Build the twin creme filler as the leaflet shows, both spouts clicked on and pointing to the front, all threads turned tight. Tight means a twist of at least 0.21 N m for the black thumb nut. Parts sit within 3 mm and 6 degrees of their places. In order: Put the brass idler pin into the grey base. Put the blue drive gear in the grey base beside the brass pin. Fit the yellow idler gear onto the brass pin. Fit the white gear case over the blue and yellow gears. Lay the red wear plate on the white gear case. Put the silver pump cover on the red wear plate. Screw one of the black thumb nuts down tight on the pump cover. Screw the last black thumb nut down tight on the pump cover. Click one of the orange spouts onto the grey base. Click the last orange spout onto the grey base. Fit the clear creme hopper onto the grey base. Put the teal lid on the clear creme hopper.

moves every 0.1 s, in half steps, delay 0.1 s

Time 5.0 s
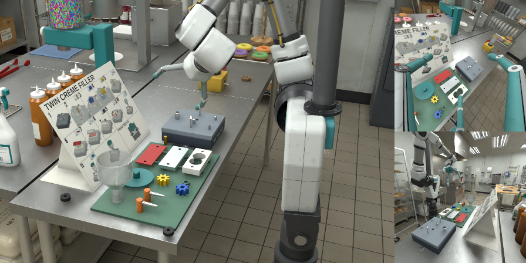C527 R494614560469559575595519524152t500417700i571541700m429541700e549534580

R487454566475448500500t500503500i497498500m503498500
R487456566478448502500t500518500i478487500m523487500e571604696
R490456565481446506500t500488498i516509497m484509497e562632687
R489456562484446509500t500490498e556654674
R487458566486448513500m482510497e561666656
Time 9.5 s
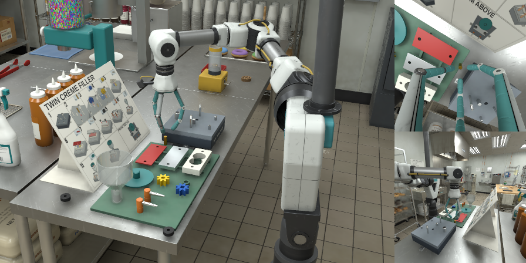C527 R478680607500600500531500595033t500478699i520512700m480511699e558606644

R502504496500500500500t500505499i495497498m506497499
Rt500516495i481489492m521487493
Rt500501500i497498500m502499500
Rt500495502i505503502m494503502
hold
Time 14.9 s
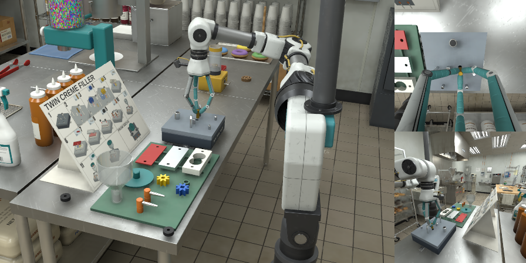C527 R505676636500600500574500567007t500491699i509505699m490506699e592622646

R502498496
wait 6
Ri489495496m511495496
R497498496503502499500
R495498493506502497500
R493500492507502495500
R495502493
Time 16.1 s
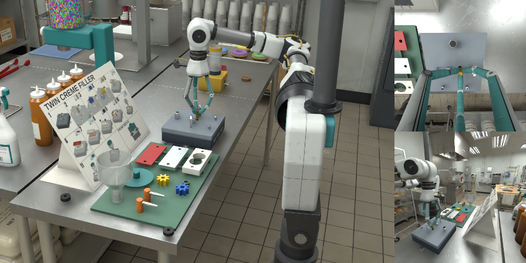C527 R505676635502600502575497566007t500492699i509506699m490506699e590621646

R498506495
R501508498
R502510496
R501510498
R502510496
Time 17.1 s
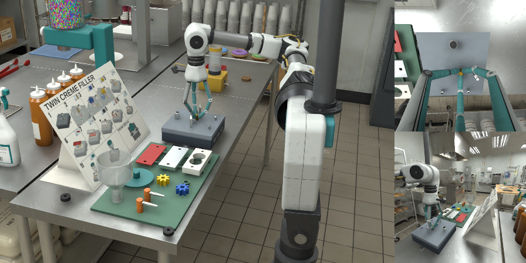C527 R504681635503600503575496566007t500492699i509506699m490506699e589621646

R502508496
R502506496
hold
R501498498
hold
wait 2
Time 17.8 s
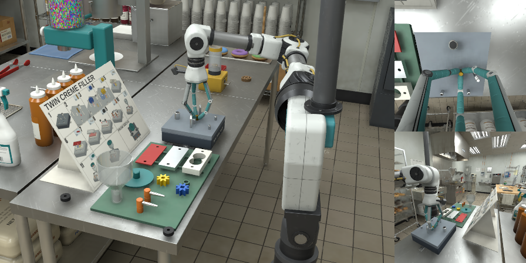C527 R504681635503600503575496566007t500492699i509506699m490506699e589621646

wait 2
R502498496t500503499i493496497m507496497
Rt500501500i498499500m502499500
Rt500499500i501500500m499500500
Rt500499500i501501500m499501500
Rt500498500i501501500m498501500
Rt500497500i502501500m498501500
Rt500497500i502501500m498501500
Rt500496500i502501500
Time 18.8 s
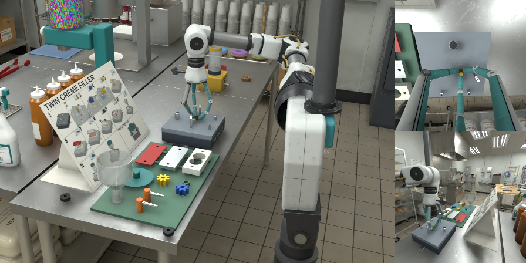C527 R504681635503600503575496566015t500488699i512508700m487508699e590621646

hold
Rt500498500
Rt500499500
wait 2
R502470496
R499440493500502500500
R497408476500510500500
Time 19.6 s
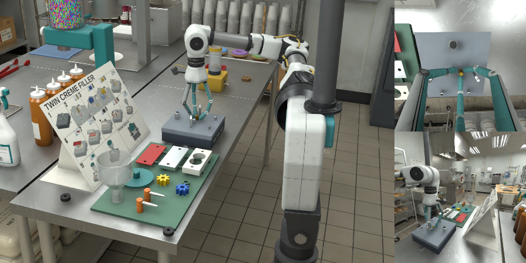C527 R504680635503600503575496566018t500485699i513508700m487508699e589621646

R495396451502520501500t500496500i503501499m497501500
R491414411502538501500t500491500i508504499m492504500
R490446376502554501500t500486500i512506500m488506500
R488484350501566503500t500487500i512506500m489507500
R489510337499572502500m493504500e438466496
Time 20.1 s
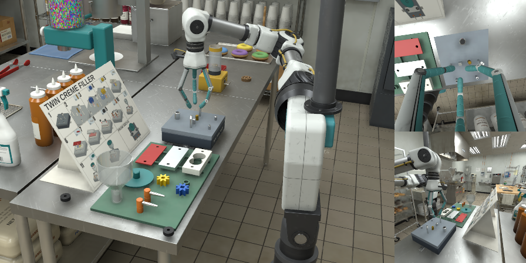C527 R502664621502600503588497548041t500472699i523513699m477513699e580615647

R489524332499576502500
R490528330499578502500
R490530330498578504500
R490532330498578504500e392454473
R489532332498578504500
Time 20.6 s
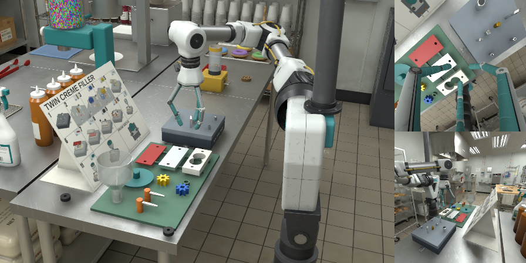C527 R499669587502600503600498497052t500467699i528516699m472516699e560605644

R489530332498578504500
R487532331498578504500
R490532330496578503500e358456418
R488532334496576503500e363458409
R489532344496572503500e373464399
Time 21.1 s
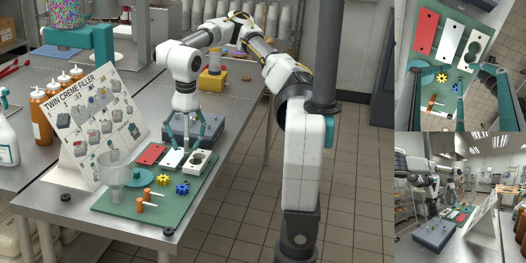C527 R496676553501600502584500446052t500467699i528516699m472516699e529594629

R494538381497554501500
R496542423497536501500
R499534463
R502522488
hold
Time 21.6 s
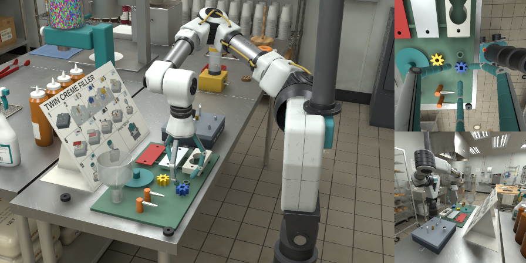C527 R494683534501600501564500423052t500467699i528516699m472516699e514593617

R503504499
hold
hold
R502498496
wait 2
R502514496502502501500
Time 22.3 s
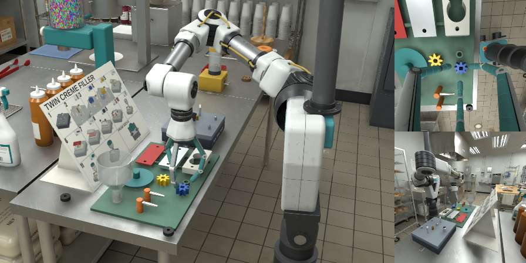C527 R494685534500600500563500423052t500467699i528516699m472516699e514593617

R505530496
R505540496
R504538497
R504526497
hold
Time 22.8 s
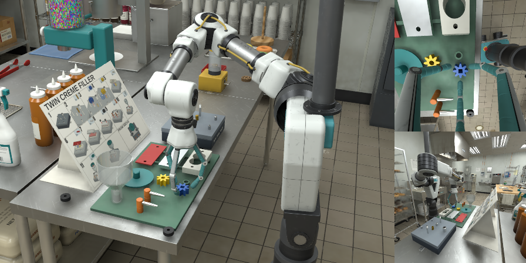C527 R495691533500600501563500422052t500467699i528516699m472516699e512596617

hold
Rt500502500i498499500m502499500
Rt500504500i496498500m504498500
Rm504498500
Rt500504500i496498500m504498500
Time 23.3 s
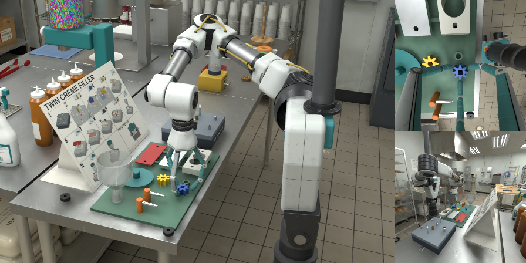C527 R495692533500600501563500422044t500471699i525514699m475514699e512596617

Rt500504500i496498500m504498500
Rt500504500m504498500
Rt500504500i497498500m504497500
Rt500504500i497498500m504497500
Rt500504500i497498500m504498500
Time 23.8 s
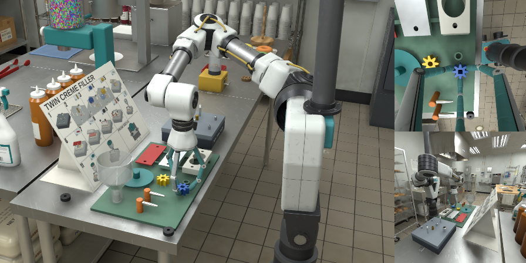C527 R495692533500600501563500422033t500477699i520511699m481511700e512596617

Rt500499500i500501500m501500500
Rt500503499i495497499m506497498
Rt500507498i489494497m511493496
Rt500511497i486492495m514491495
Rm514492495
Ri488494496
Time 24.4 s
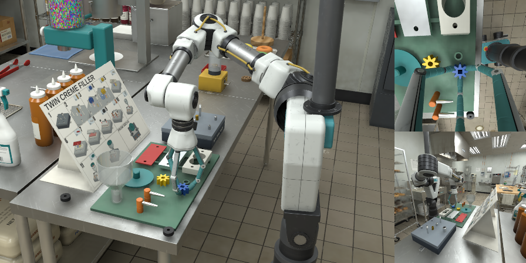C527 R495692533500600501563500422029t500479699i518510699m482510699e512596617

hold
hold
R501472503500502500500t500505499i492498498m510494497
R501444514500508500500
R504424555500526500500e575470555
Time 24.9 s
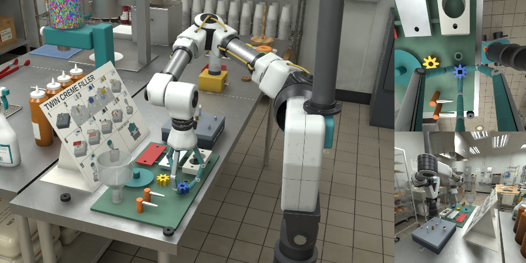C527 R495689534500600500562500421029t500479699i518510699m482510699e514595618

R509422596500546500500m510495497
R511428634500564500500
R514434651500572500500
R514438658500574500500m511494497
R513440660500576500500t500507498i490496497m513493496
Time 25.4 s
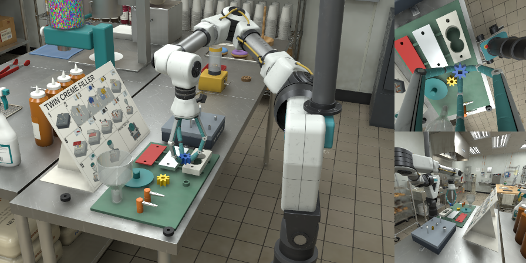C527 R496674560500600500525500403029t500479699i518510699m482510699e541595636

R513440660503576499500t500508497i488495496m514493495e651548562
R511440659503576499500t500509497m515492495e637546545
R511440659503576499500t500508498e623548533
R511440659503576499500e607550524
R513440660503576499500i487495496e592546516
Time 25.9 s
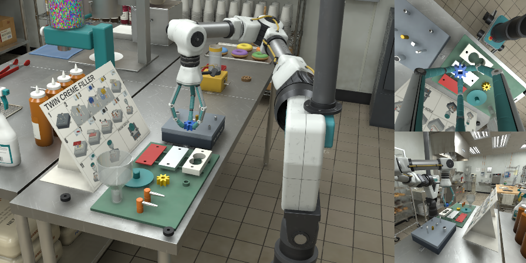C527 R499663593500600499472499404029t500479698i518510699m482511699e569605645

R513446660503576499500
R513470653503574499500
R510504640503568499500
R509548605503550499500
R505582566503532499500
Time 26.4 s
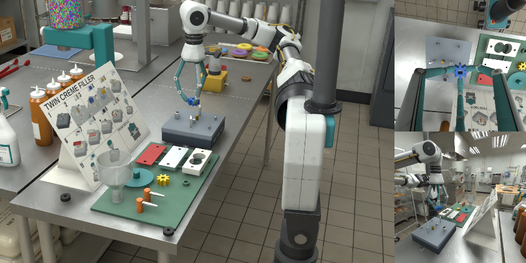C527 R501659623500600499430500429029t500479698i518510699m482511699e582614647

R504590530
R501580510
R502552501502502501500
R502528496
hold
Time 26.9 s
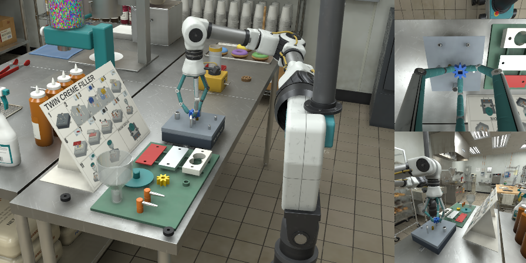C527 R502674628501600500425500434029t500479698i518510699m482511699e586619647

R500502496i487496496
hold
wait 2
R501498498
R501502498499500502500
R502506501
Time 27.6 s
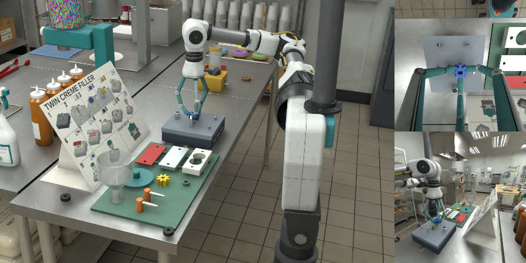C527 R501675628500600500425500434029t500479698i518511699m482511699e586619647

R503508499
R503510499
R502510496
R502510496
R501512498499500502500
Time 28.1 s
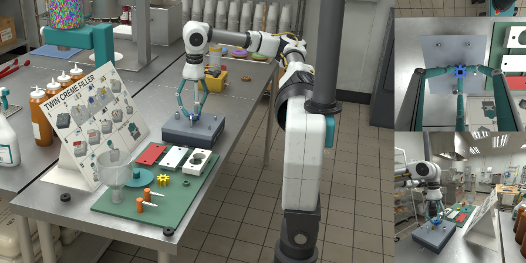C527 R501677628500600500425500434028t500479698i518510699m482511699e587620647

R501512498
R501512498
R499512497
R499512497
R499510497t499507498i488497496m516492494
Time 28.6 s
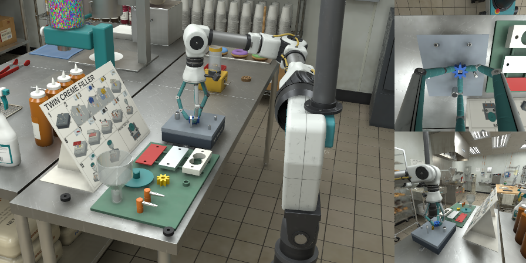C527 R501680628499600499425499434028t500479698i518510699m482510699e588620647

hold
R501502498
Ri487497497m514492496
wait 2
Rt500503500i493499499m507496498
Rt500499500i500500499m501500500
Ri501500500m499500500
Rt500499500i501501500m499501500
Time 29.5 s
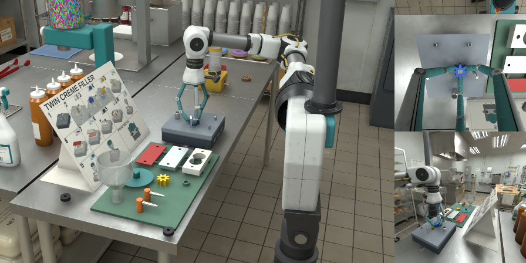C527 R501681628499600499425499434032t500478698i520511698m481511699e588621647

Rt500499500i501501500m499501500
Rt500499500
hold
R502498496
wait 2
R504470497t500494500i504503500m494503500
R508442498500498500500t500492501i506504501m492504500
R515414494500496500500i506504501
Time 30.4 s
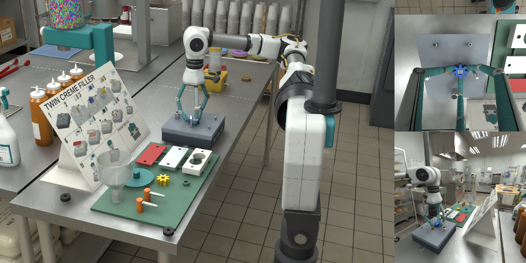C527 R501680628499600499425499434041t500473698i523513699m477514700e588620647

R517406482500490500500
R501434439501470498500t500499500
R479472393501450498500t500499500m499500500e448460499
R462506356501436498500e424444497
R455518341500430500500
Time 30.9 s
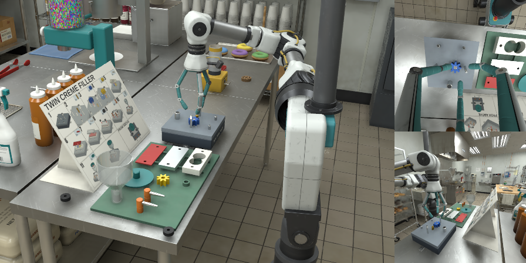C527 R501667618500600499438499421051t500468699i528516699m472516700e580614647

R455522336500428500500
R456524335500426500500
R456526335500426500500e371444469
R455526336498426499500e365444456
R456526335497426501500
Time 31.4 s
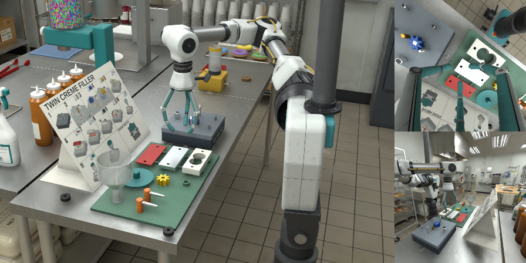C527 R491672585500600501485501401051t500468699i528516699m472516700e554600641

R455526336497428501500
R456524339497428501500
R460526348497432501500e370482420
R470534384499448502500e401494435
R482540424499466502500e438506459
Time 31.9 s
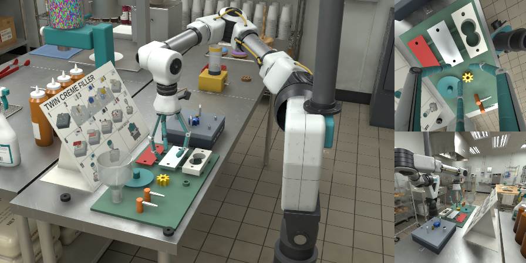C527 R481678553501600500535500406051t500468699i528516699m472516700e525593626

R492534464
R499522486
R502510496
hold
hold
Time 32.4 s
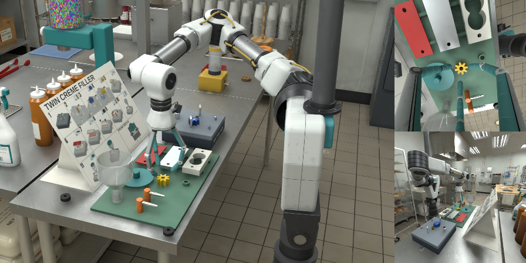C527 R479684547500600500545500411051t500468699i528516699m472516700e520594623

hold
hold
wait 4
R502516496
R505532496500502500500
R505542496
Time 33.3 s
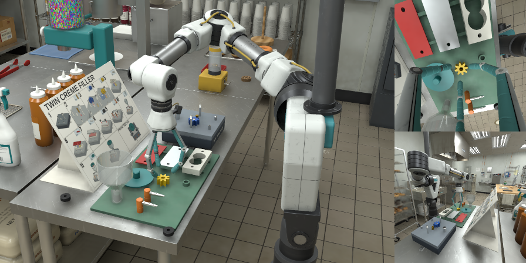C527 R479686546500600500544500410051t500468699i528516699m472516700e520595623

R504538497
R503526499
hold
hold
Rt500502500i498499500m503499500
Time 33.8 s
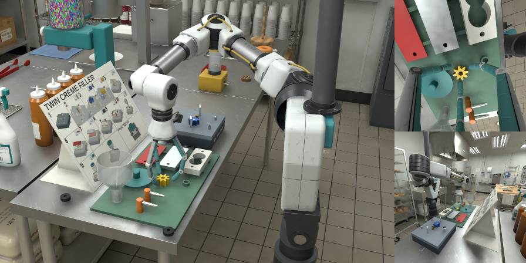C527 R480691547500600500544500410051t500468699i528516699m472516700e519598623

Rt500505500i496498500m505498500
Rm505497500
Rt500505500i496498500m504497500
Rt500504500i496497500m504497500
R502498496t500504500i496497500m504497500
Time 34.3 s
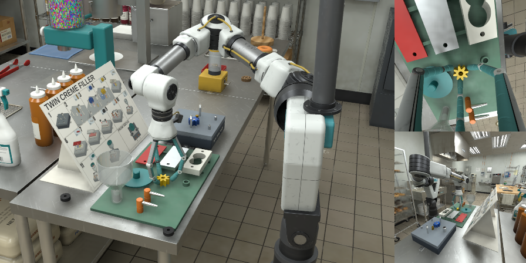C527 R480691547500600500544500410037t500475699i522513699m478512700e519598623

Rt500504500i496498500m504498500
Rt500504500i496498500m505498500
Rt500499500i496498500m501500500
Rt500503499i495497498m505497498
Rt500508497i490494496m510493496
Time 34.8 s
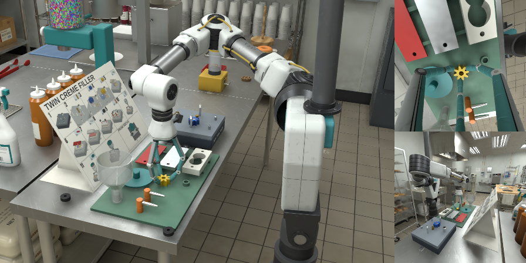C527 R480691546500600500544500410032t500477699i519510700m481511700e519598623

Rt500512497i487493495m515491495
Rt500511497m514492495
Ri488493496
hold
Ri488492496
hold
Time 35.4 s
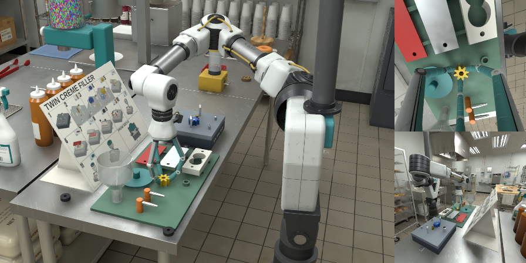C527 R480691546500600500544500410028t500479699i518510699m482510699e519598623

hold
R503470504
R505444516500502500500
R517426557500508500500e570478543
R531428599500512500500
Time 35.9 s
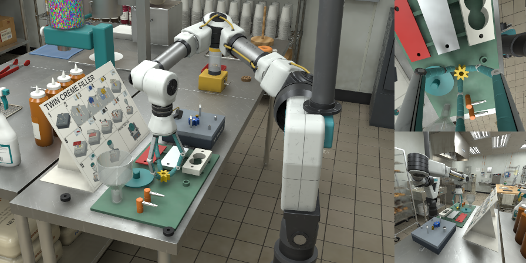C527 R480685549500600500543500410028t500479699i518510699m483510699e523596626

R540436636500518500500
R547442653500520500500
R547448660501520498500m512491496
R547450660501520498500
R547450660503520499500e645550547
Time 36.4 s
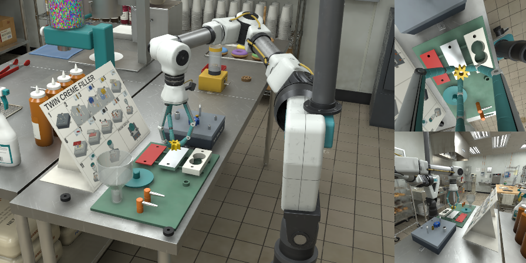C527 R489673580500600499530499405028t500479699i518510699m482510699e553601642

R545450659503520499500e636552535
R547450660503520499500e624554524
R545452659501520498500e608556515
R545452659503520499500e595554509
R545462656503520499500e582550504
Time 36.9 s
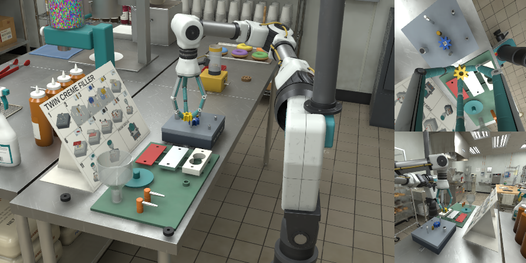C527 R498664613500600499517499401028t500479699i518510699m482510699e578612647

R543496639503518499500
R534536617503516499500
R522562576
R513566539503506499500
R507548513
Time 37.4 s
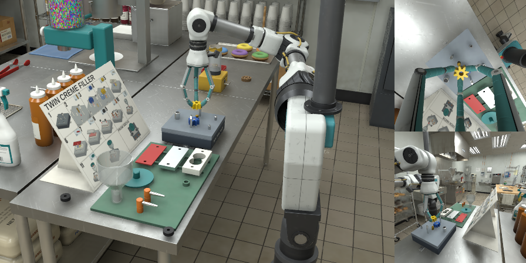C527 R505670636500600499507499400028t500479699i518510699m482510699e589621646

R504528502
R501510498
hold
R500500496
hold
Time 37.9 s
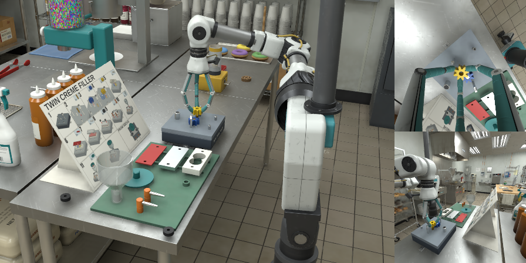C527 R505674636500600500506500400028t500479699i518510699m482510699e591622646

R502498496i489492496m512490495
hold
hold
R501498498
R501502498
R500506500
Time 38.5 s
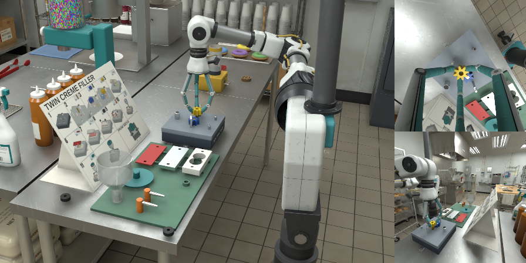C527 R505674636500600500506500400028t500479699i518510699m482510699e591622646

R501510498
R501510498
R502508496
R502508496
R502510496500504500500
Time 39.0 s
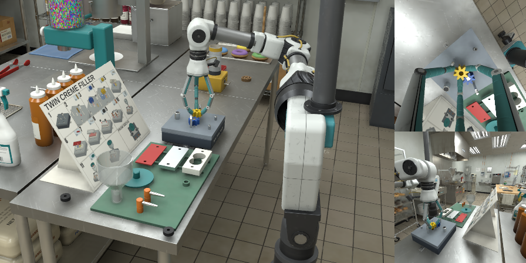C527 R505676636500600500506500400028t500478699i518510699m482510699e591622646

R502512496500506500500
R501510498500506500500
R501510498
R501508498
R502510496
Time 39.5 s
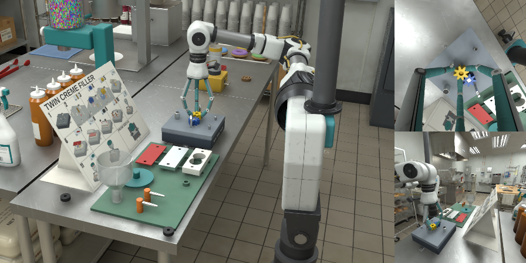C527 R505679636500600500503500400028t500478699i518510699m482510699e591622646

R502510496
Ri489491496m511491496
R501504498
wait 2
Rt500508498i492493497m509493497
Rt500503499i497498499m503498499
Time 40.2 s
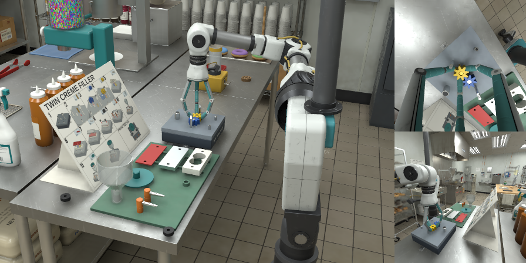C527 R505680636500600500503500400028t500478699i518510699m482509699e592623646

Rt500499500i501500500m499500500
Rt500499500i501501500m499501500
Rt500499500i501501500m499501500
Rt500499500
hold
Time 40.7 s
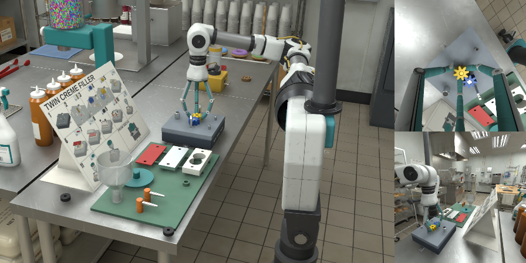C527 R505681636500600500503500400033t500476699i520511699m481510699e592623646

hold
Rt500501500
Rm499500500
Ri499499500
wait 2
R498470495t500495500i505503500m495504500
R493444492500498500500t500487500i512507500m490507500
R486416483500492500500t500483500i517510500m486509500
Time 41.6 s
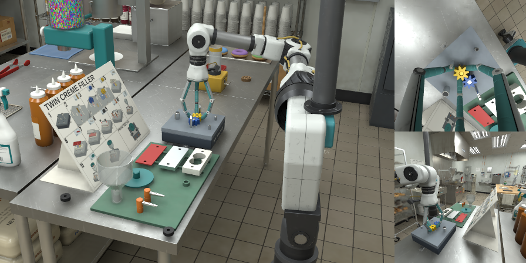C527 R504679636500600500503500400040t500473699i523513699m477512699e591622646

R481408469500478500500t500483500i516510500m485510500
R486432438500446500500t500484500i514509500m484510500
R494466406500410500500t500487500i511507500m487508500
R502494383500386500500
R507508374500374500500e476482498
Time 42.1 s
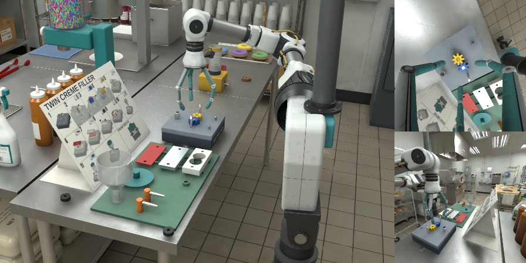C527 R502666626500600500536500407093t500447699i546527699m454527699e584617647

R505510373500370500500e471476498
R506512371498370499500e466472500
R506512371498370499500e458468498
R506512371498370499500
R506512371498370499500
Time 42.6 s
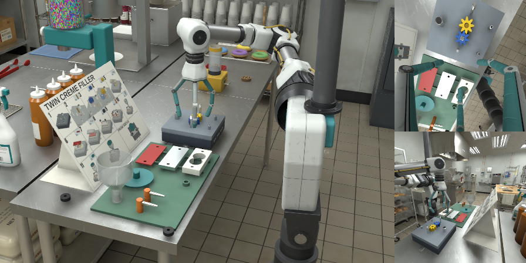C527 R502669600500600501596500472097t500445699i547528699m453528699e574609646

R507514374498372499500
R507528379497376501500
R507542390497388501500
R506554421497420501500e449496488
R505556453498454499500e471504495
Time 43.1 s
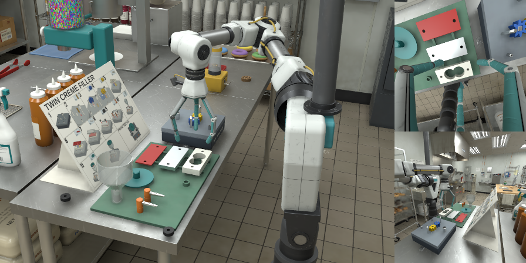C527 R503675576500600501584499555097t500445699i547528699m453528699e558603643

R504544480498480499500
R502526492
hold
R501504498
hold
